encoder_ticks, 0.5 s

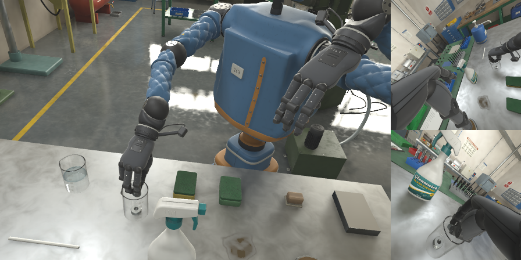R joints 83 -10 -88 40 -128 36 -146, 693 137 101, 23 13 -97, 83 49 26, 0, tips 17 36 123, 24 52 124, 6 52 124, -14 42 57. L joints 111 73 -64 110 86 -98 36, 455 388 399, 0 0 -100, -100 0 0, 96, tips 17 13 122, 29 -106 123, 6 -107 125, -18 -107 121. Torso joints 371. Camera 954 616 698, -55 -59 -59, -76 64 8
2991,1931,1046,2498,597,2457,393,0,17,36,123,24,52,124,6,52,124,-14,42,57,3309,2877,1319,3300,3030,938,2453,96,17,13,122,29,-106,123,6,-107,125,-18,-107,121,371

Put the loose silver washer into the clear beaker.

3055,1989,1058,2627,606,2540,439,5,17,32,124,24,55,124,6,55,124,-14,42,57,3309,2877,1319,3300,3030,938,2454,96,17,13,122,29,-106,123,6,-107,125,-18,-107,121,371
